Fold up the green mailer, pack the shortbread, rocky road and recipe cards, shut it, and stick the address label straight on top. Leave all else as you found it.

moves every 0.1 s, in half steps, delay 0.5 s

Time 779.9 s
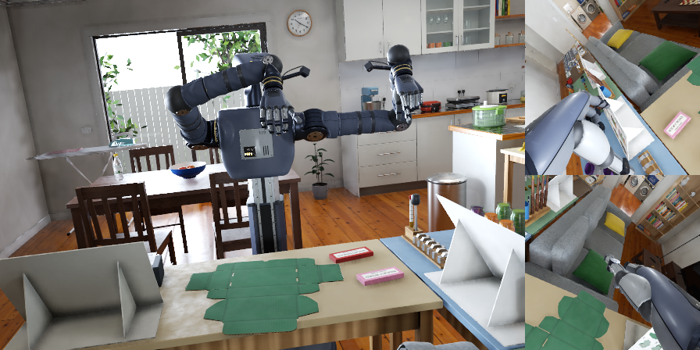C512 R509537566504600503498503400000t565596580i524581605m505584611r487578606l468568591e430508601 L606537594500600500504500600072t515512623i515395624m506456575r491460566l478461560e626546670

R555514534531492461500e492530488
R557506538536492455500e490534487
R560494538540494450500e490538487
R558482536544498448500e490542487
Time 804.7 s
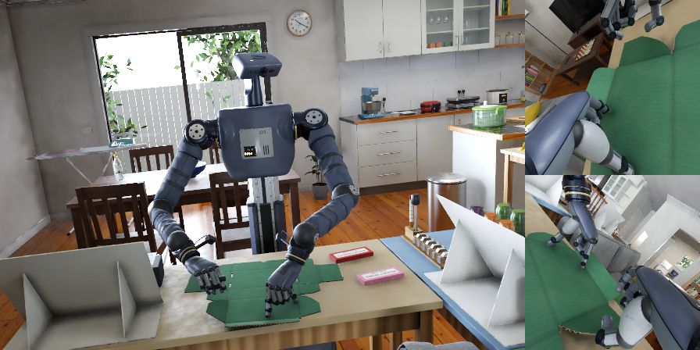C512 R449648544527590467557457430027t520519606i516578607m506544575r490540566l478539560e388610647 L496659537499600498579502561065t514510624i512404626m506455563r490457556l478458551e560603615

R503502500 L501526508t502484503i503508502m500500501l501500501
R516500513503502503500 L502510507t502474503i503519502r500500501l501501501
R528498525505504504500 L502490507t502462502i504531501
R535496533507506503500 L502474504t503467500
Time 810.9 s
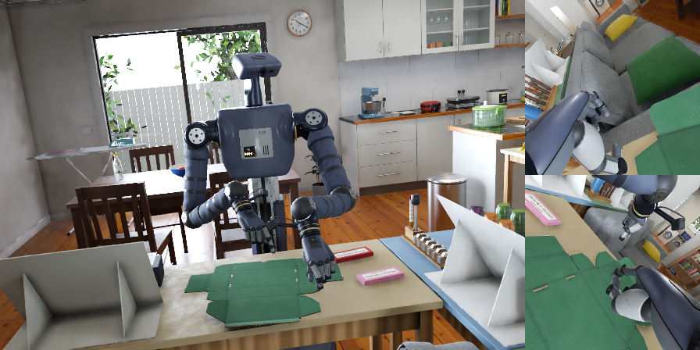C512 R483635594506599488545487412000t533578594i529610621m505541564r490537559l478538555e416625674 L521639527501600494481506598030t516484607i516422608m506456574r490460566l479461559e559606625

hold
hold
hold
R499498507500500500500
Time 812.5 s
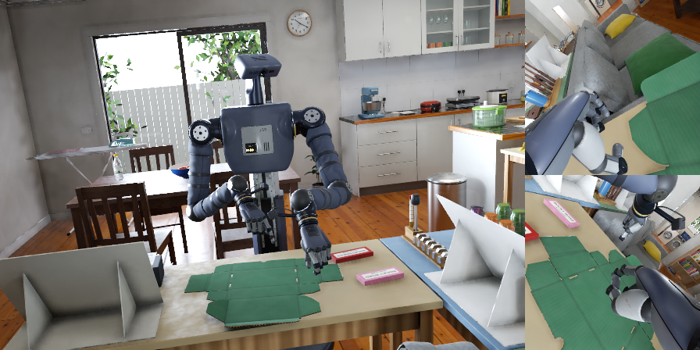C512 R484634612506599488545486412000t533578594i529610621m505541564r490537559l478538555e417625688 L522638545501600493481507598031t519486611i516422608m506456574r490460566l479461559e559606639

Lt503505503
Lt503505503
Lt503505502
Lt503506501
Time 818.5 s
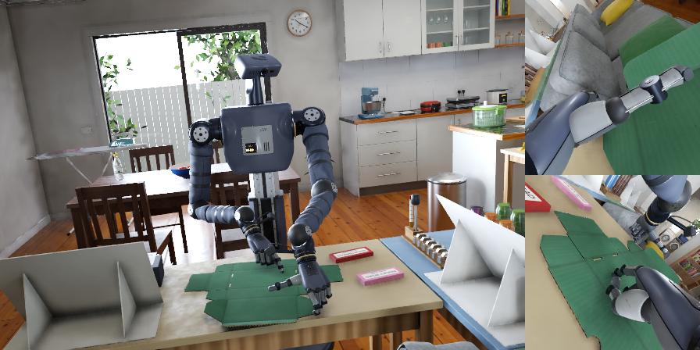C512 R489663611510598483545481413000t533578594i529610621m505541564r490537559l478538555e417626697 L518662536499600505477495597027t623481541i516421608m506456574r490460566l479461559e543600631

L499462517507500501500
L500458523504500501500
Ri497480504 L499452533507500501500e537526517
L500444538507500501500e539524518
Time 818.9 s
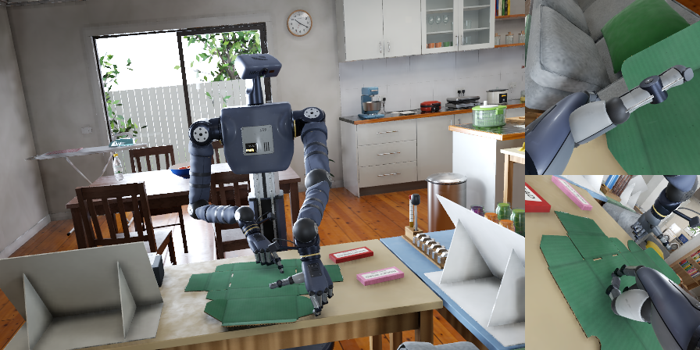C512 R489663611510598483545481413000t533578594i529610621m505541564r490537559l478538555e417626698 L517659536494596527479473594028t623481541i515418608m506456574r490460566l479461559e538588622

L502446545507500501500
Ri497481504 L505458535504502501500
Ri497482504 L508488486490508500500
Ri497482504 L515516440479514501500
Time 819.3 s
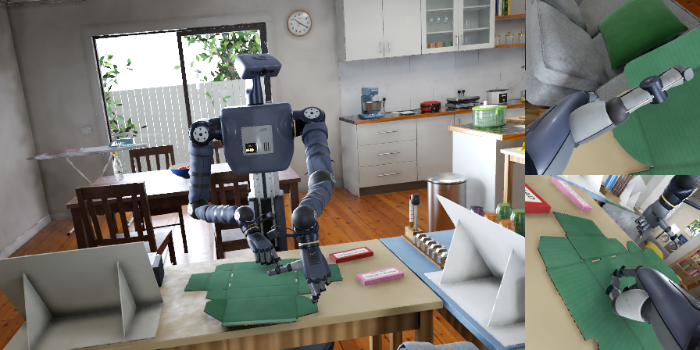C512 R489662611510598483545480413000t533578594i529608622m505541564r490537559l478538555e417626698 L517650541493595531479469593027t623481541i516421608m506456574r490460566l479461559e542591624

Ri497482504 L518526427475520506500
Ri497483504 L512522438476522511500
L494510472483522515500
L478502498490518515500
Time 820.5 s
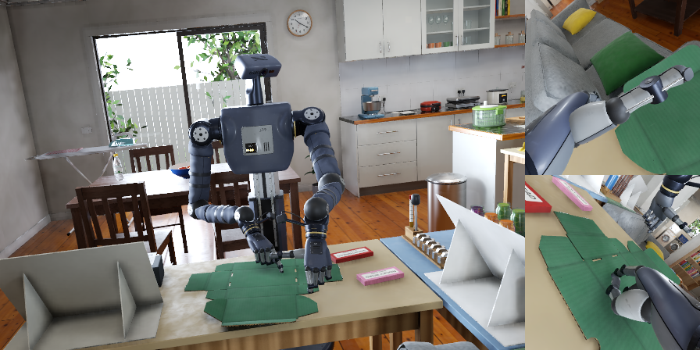C512 R489663611510598483545481413000t533578594i529609621m505541564r490537559l478538555e417626698 L517644536487598516504484599027t623481541i516422608m506456574r490460566l479461559e551596627

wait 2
Ri498485504 Ll501500500
Lt498504508i500499503m500500502
Lt486517535i501492512m499498516
Lt463527557i503481516m499482537l499500500
Lt435527563i507475511m500451546l498500500
Lt412515547i507483504m501443532l499500500
Li504494500m501461512l501500500
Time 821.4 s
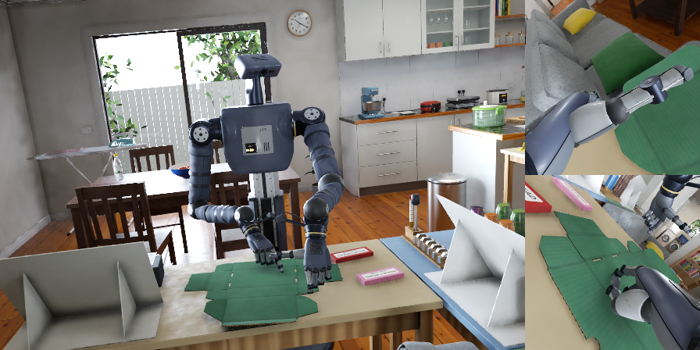C512 R489663612510598483545481413000t533578594i529609621m505541564r490537559l478538555e417626698 L517644536487598516504485599027t623481541i516422608m506456574r490460566l479461559e551596628

Ri498486505 Li502499500m501480501
hold
Lt492499500m500495500
Ri498487504 Lt493499500
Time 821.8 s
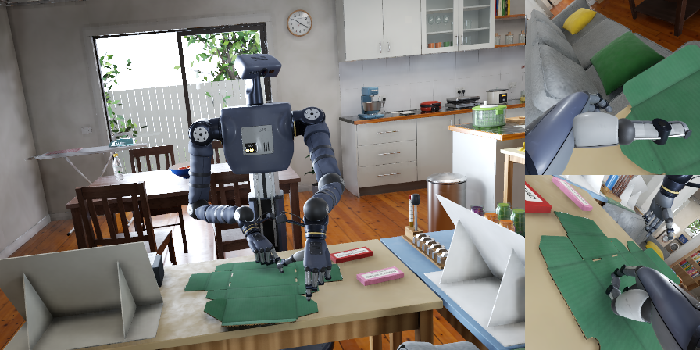C512 R489663612510598483545481413000t533578594i529609621m505541564r490537559l478538555e417626698 L517644536487598516504485599085t573512608i520397624m505426621r490460566l478461559e551596628

Lt500497501i500498499m500499500
Lt531477502i501491496m500491499r500501505l500500501
Lt556447490i502475485m499478494r498491535l500501513
Lt553421470i503466476m499468488r494449554l492479540
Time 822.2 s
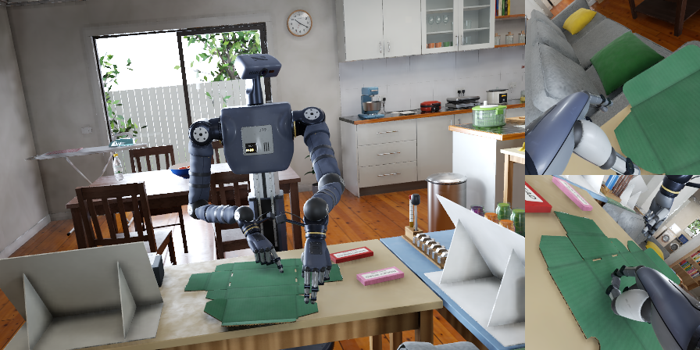C512 R489663612510598483545481413000t533578594i529610622m505541564r490537559l478538555e417626698 L517644536487598516504485599096t522513623i524394624m506395626r490460566l479461559e551596628

Lt516412454i502472477m498470484r493405531l481437538
Ri498488503 Lt484433461i501484485m499476483r495411500l480423514
Lt482466478l487441488
Lt492490493i500497497m500494495l496480489
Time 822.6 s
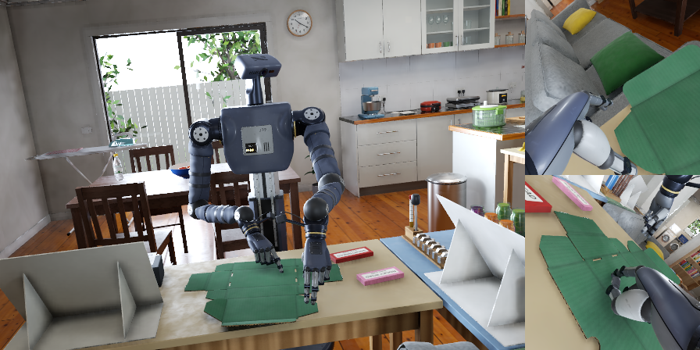C512 R489663612510598483545481413000t533578594i529610622m505541564r490537559l478538555e417626698 L517644536487598516504485599096t536501625i524390623m506388625r490461569l479461560e551596628

Ri498486503 Lt500499499i499516509m500509507r500501500l499494495
Lt502502502i498540513m500534516r501520509l502507504
Lt501503503i497552505m500553511r503542509l506525508
Ri497485504 Lt501503503i498540495m500551500r503550500l508540503
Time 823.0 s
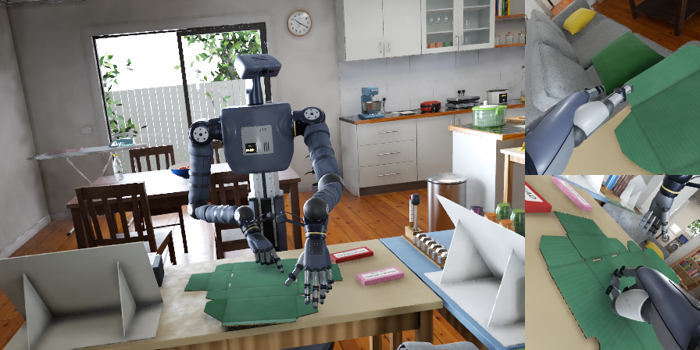C512 R489663612510598483545481413000t533578594i529610622m505541564r490537559l478538555e417626698 L517644536487598516504485599034t566404579i526360601m505351606r483368609l460394599e551596628

Ri498486504 Lt502503502r502537492l507536495
Lt501502501l504521493
Ri498486505 Li500503498m500506497
Ll501503498
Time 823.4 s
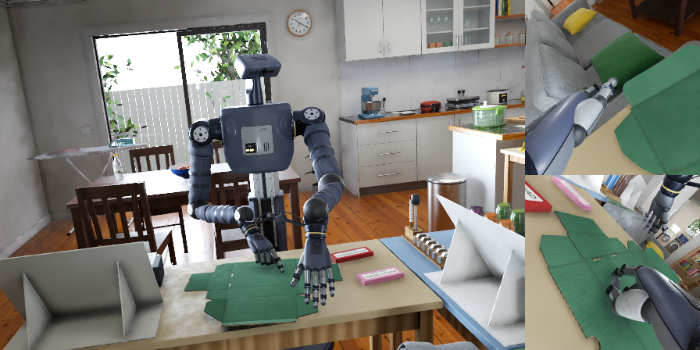C512 R489663612510598483545481413000t533578594i529610621m505541564r490537559l478538555e417626698 L517644536487598516504485599006t563401577i525389613m505372617r484375611l460388594e551596628

R495504503i497484505 L493506497494504501500l500502499
R496474502i497485505 L478514492483510505500
R483460489508502506500i498486504 L468520492477512507500
R458468469503506503500i500497501 L464518494475512506500
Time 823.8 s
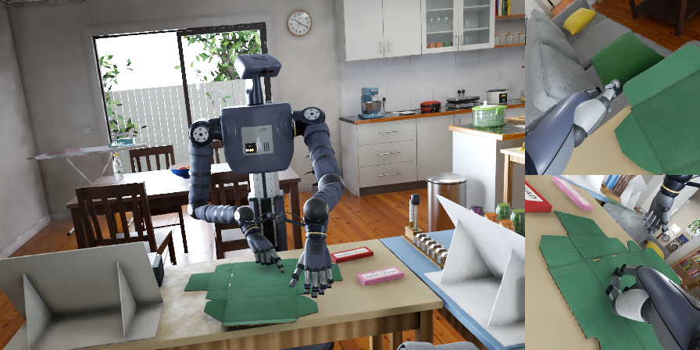C512 R489663612510598483545481413000t533578594i529610621m505541564r490537559l478538555e417626698 L517644536487598516504485599000t564404579i523418607m505412614r487420606l468428593e551596628

R440482457502508501500i502507498 L464518494475514506500
R435488453502508501500i502510497 L463520491474514507500
R436490452502508501500i501509497 L463520491474512507500
R436490452500508500500i501507497 L465520492475512506500
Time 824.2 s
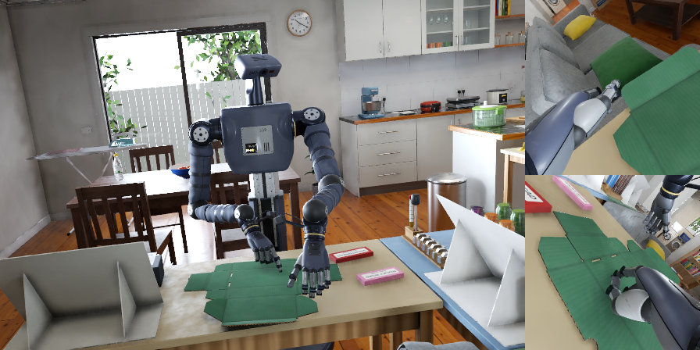C512 R488660612508599486545484412000t533578594i527601624m505541564r490537559l478538555e417626697 L515646535486598511507490599000t564404580i523420605m505416611r487421606l468431591e551598629

R451492466500506500500 L474516494481510505500
R477496484500504500500 L488506498490506502500
Ri500501500
hold
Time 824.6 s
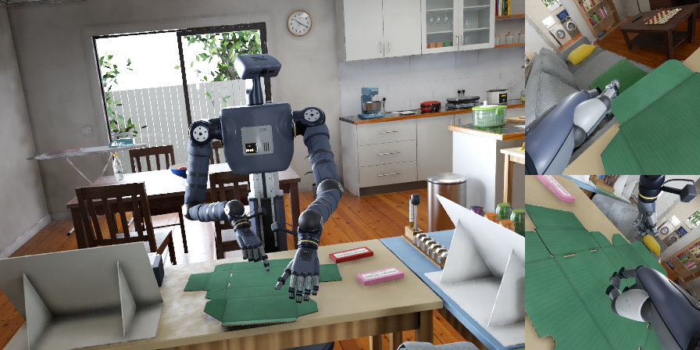C512 R475655603506599487540486410000t533578594i528604623m505541564r490537559l478538555e410624690 L505650532481598491519513597000t564404580i523420605m505416611r487421606l468432591e549604635

hold
hold
hold
L499500502
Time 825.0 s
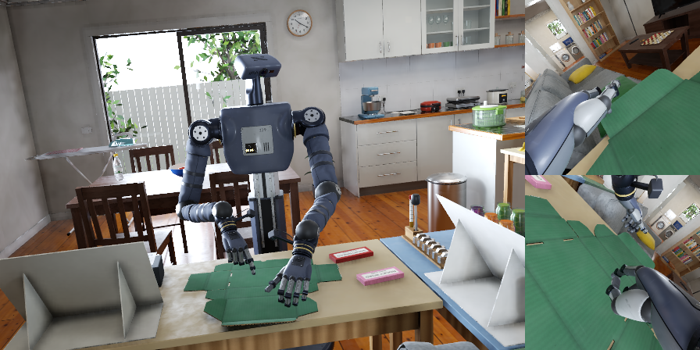C512 R466654596506599487537486408000t533578594i529609621m505541564r490537559l478538555e407623688 L501652531478596481524524594000t564404580i523420605m505416611r487421606l468432591e548605636

hold
hold
hold
B504500500
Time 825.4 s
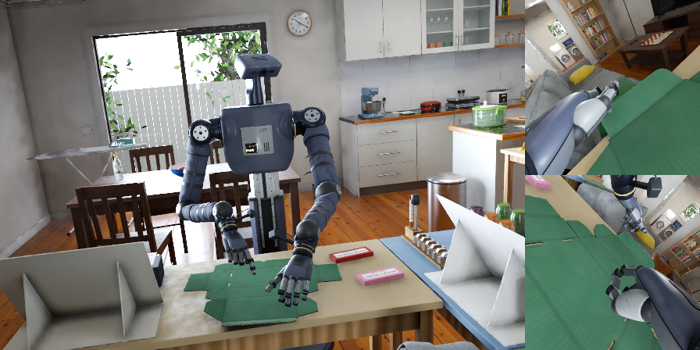C512 R467654597505599487536486408000t533578594i529610621m505541564r490537559l478538555e407623688 L501652531477596481524524594000t564404580i523420605m505416611r487421606l468432591e548605636

B517500500
B531500500
B537500500
L499508492 B534500500
B521500500
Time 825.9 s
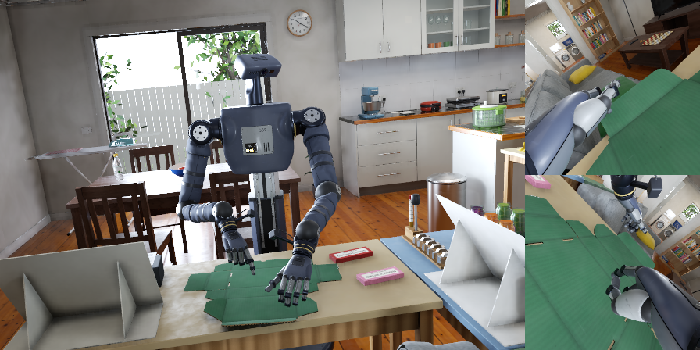C512 R467654596505599487536486408000t533578594i529610621m505541564r490537559l478538555e407623688 L501652531477596481524524594000t564404580i523420605m505416611r487421606l468432591e548605636

hold
hold
hold
hold
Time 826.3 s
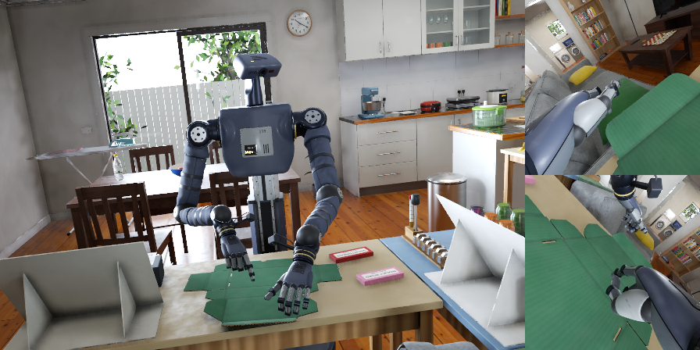C512 R466654583505599487536486408000t533578594i529610621m505541564r490537559l478538555e406623677 L500653517477596482524524594000t564405580i523420605m505416611r487421606l468432591e548605625

hold
hold
hold
hold
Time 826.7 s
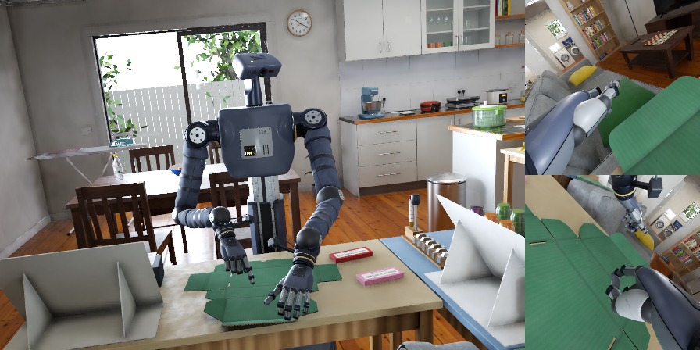C512 R466653581505599487537486408000t533578594i529610621m505541564r490537559l478538555e406623671 L500652515477596481524524594000t564405580i523420605m505416611r487421606l468432591e548605619

R496518502 L500518503
R494538498 L500542500
R496540499 L500546503
R497532500 L501536506
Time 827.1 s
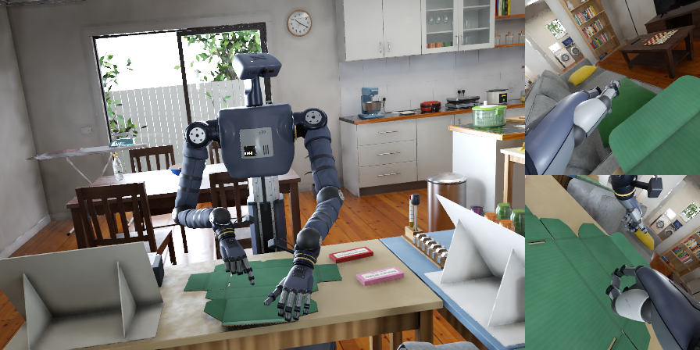C512 R466654580505599487536486408000t533578594i529610621m505541564r490537559l478538555e406623671 L500652514477596481524524594000t564404580i523420605m505416611r487421606l468432591e548605619

R499526502 L500528513
R500524503 L499522520
R500522503 L501518524
L501514524
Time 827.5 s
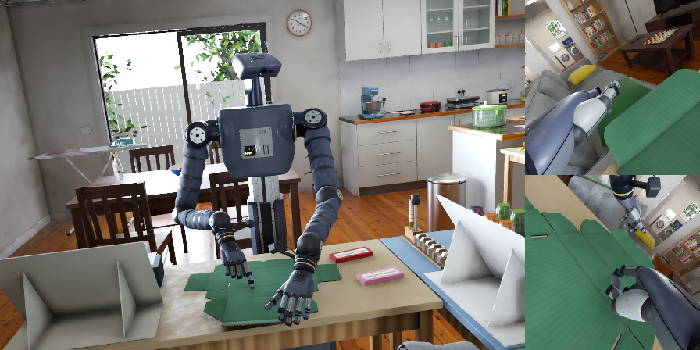C512 R465660580505599487536486408000t533578594i529610621m505541564r490537559l478538555e406623673 L500659515477596481524524594000t564404580i523420605m505416611r487421606l468432591e546605619

L501500518
Ri501496502 L502488514
L501478511i500503499
Ri501496502 L501474511
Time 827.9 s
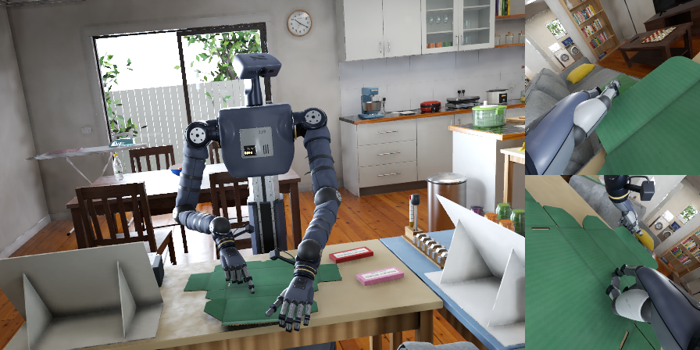C512 R465663580507599484536483408000t533578594i528612620m505541564r490537559l478538555e406623674 L500664519477596481524524594000t564404580i523420605m505416611r487421606l468432591e546608623

Ri501495502 L502472514503500500500i500504499
L502468517
Ri501495502 L501460518503500500500e525504510
R499516502i501495502 L501454521503500500500i501504500e536498503
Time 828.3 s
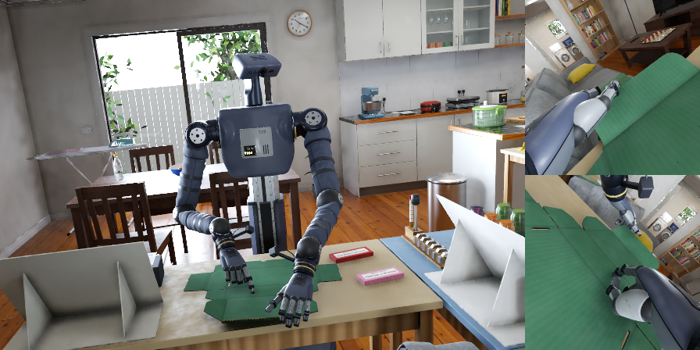C512 R465663580507598484536482409000t533578594i528612620m505541564r490537559l478538555e406623675 L500662522477596481524524594000t564404580i523417605m505416611r487421606l468432591e548610626

Ri501494502 L502450527504500498500i501504499e532498505
L502446532504502498500i500505499
L500444538506502499500i500505499
L501444544506500499500
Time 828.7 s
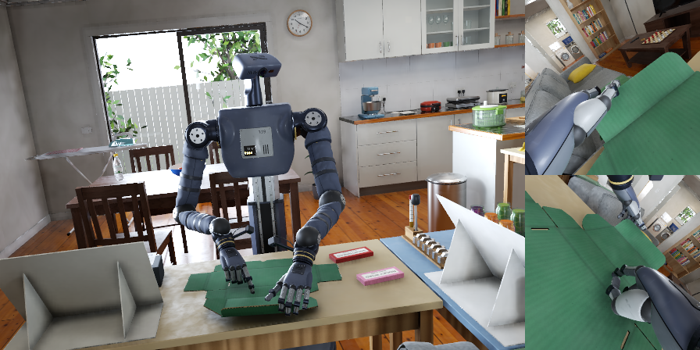C512 R465663580507598483536482409000t533578594i529611621m505541564r490537559l478538555e406623675 L500654525478596482524523594000t564404580i523418605m505416611r487421606l468432591e550612628

Ri500494503 L501448550506500499500
L502454555506502499500
Ri499493503 L502458558507502498500
Ri499494502 L502466548
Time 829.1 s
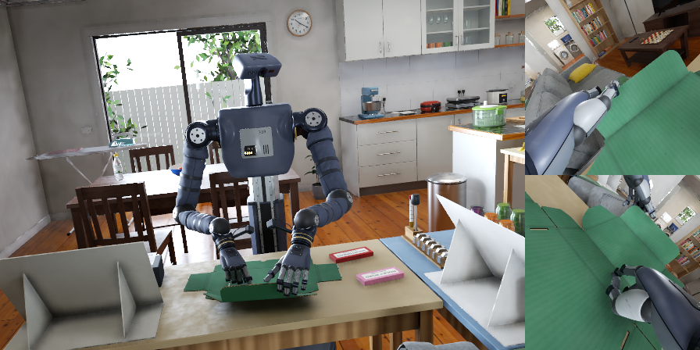C512 R465663580507598483536482409000t533578594i529611621m505541564r490537559l478538555e406623675 L501641533478597485524520595000t564405580i523419605m505416611r487421606l468432591e558612630

L500498500503500500500i499502500
L498530448i499501500
Ri500493502 L498546426
R499512502 L498550426i500500501
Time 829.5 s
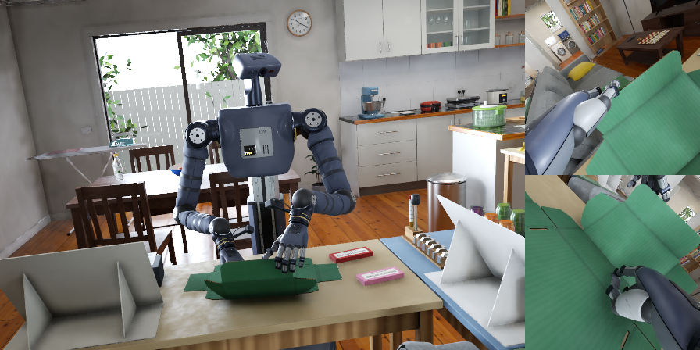C512 R465663580507598483536482409000t533578594i529611621m505541564r490537559l478538555e406623675 L501631544479597488524517596000t564404580i523421604m505416611r487421606l468432591e561613634

R499486502 L498550435497500500500
R503460505 L496546441494500501500i500499500
R524458522503498503500 L498524442494500501500e493474464
R547474540502494501500i500503499 L504494447494498501500e504464457
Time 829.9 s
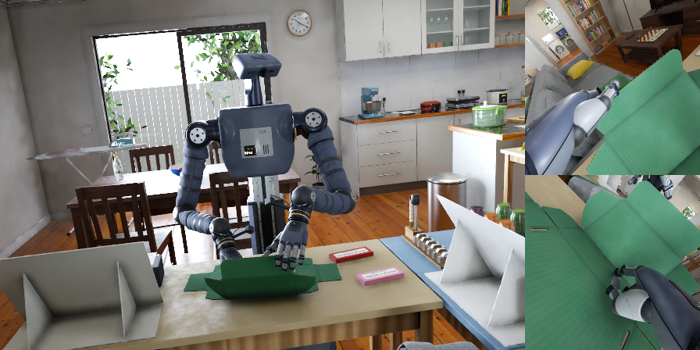C512 R465663580507598484536482409000t533578594i529611621m505541564r490537559l478538555e406623675 L501632541480597490524515596000t564405580i523421604m505416611r487421606l468432591e561613633

R557486551502492501500i500505499 L527462463501494498500i500499500
R558486552502494501500i500505499 L547440483508490496500
R558486552500494500500 L564430497511486493500
R555488547500494500500 L570434505513484493500
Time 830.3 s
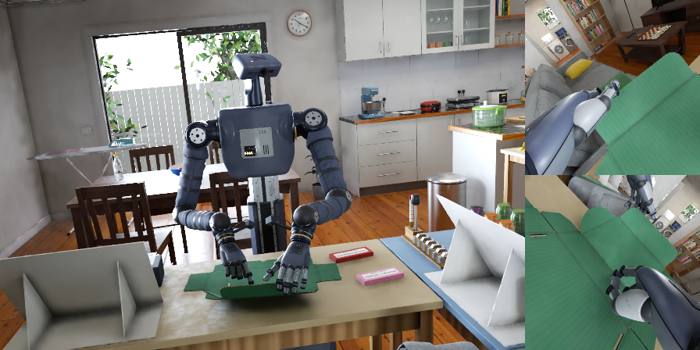C512 R467657582506599486537485408000t533578594i529604623m505541564r490537559l478538555e407623674 L500643526479597489524516596000t564405580i523421605m505416611r487421606l468432591e556608624

R533492529 L550466502517486495500
L525500494521486496500
L512516492524486496500
L508514491522488498500
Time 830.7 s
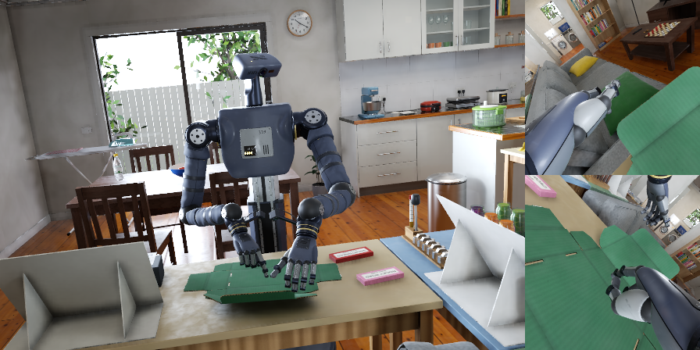C512 R478654592506599487541486410000t533578594i529610622m505541564r490537559l478538555e412625678 L507633521482598491519512597000t564405580i523420605m505416611r487421606l468432591e558603619

L507508495
L503502500503498500500
L502500501
hold
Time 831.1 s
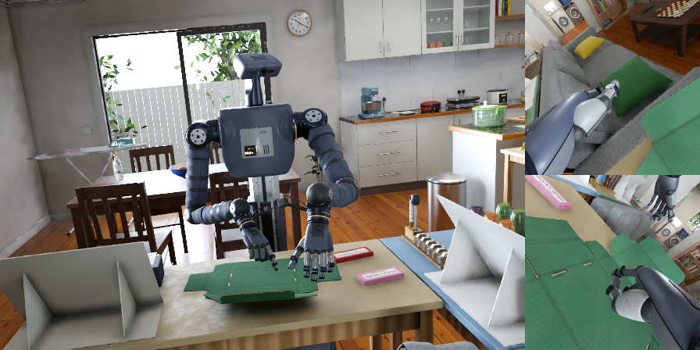C512 R484652597506599487543486411000t533578594i529610622m505541564r490537559l478538555e416626681 L517628521486599503508498600000t564405580i523420605m505416611r487421606l468432591e561598615

hold
hold
hold
R500500500
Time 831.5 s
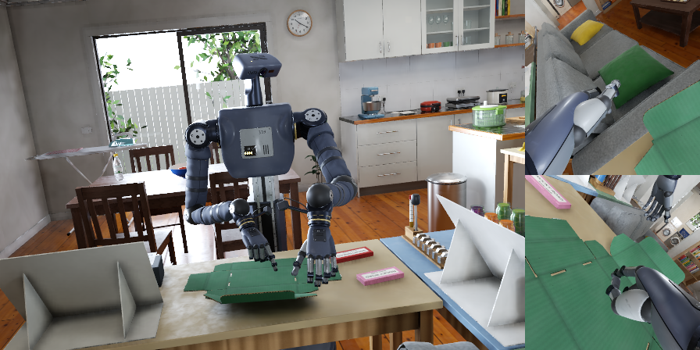C512 R484652597506599487543486411000t533578594i529610622m505541564r490537559l478538555e416626681 L518630521486598511504490599000t564405580i523420605m505416611r487421606l468432591e558595612

hold
hold
Lt502502502i500499502
Lt512522515i500494511m500497503r500505499
R500500500 Lt506553533i501485518m501493506r501519492l502509497
